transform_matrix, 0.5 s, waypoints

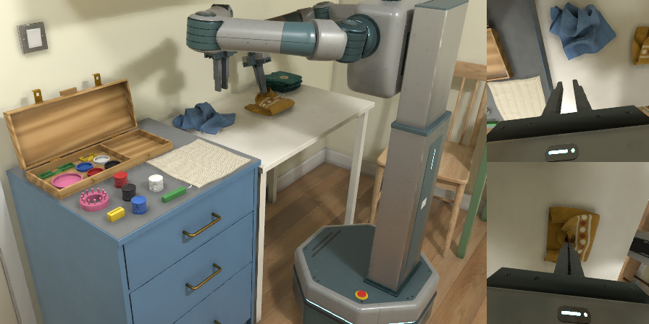R 624 -94 839, -32 0 -95, -95 4 32, 2. L 538 288 972, 0 0 -100, 0 -100 0, 26. Base. Camera -596 1575 1548, 55 -69 -46, -78 -63 1
right matrix: -0.038 -0.946 -0.323 0.624 -0.999 0.039 0.002 -0.094 0.011 0.323 -0.946 0.839; gripper: 0.002
left matrix: 1.000 -0.003 0.002 0.538 -0.003 -1.000 0.005 0.288 0.002 -0.005 -1.000 0.972; gripper: 0.026
base: 0.000 0.000 0.000

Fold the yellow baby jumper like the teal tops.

right matrix: -0.038 -0.941 -0.335 0.631 -0.999 0.040 0.001 -0.093 0.012 0.335 -0.942 0.833; gripper: 0.000
left matrix: 1.000 -0.003 0.002 0.538 -0.003 -1.000 0.006 0.288 0.002 -0.006 -1.000 0.972
